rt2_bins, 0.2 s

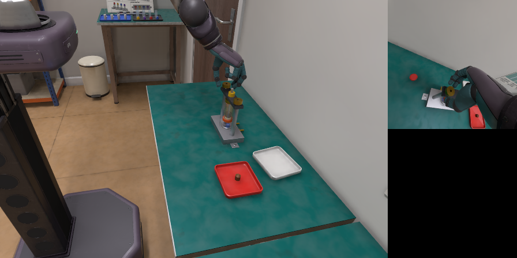R 587 -17 153, 0 0 -100, 96 -28 1, 33, tips 15 23 124, 24 70 125, 6 71 125, -10 41 63, -22 39 57. Base. Camera 306 -677 485, 21 78 -59, 97 -23 5

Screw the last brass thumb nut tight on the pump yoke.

0 128 128 133 128 128 152 170 128 129 128 128 128 128 128 128 128 128 129 129 128 128 129 128 128 128
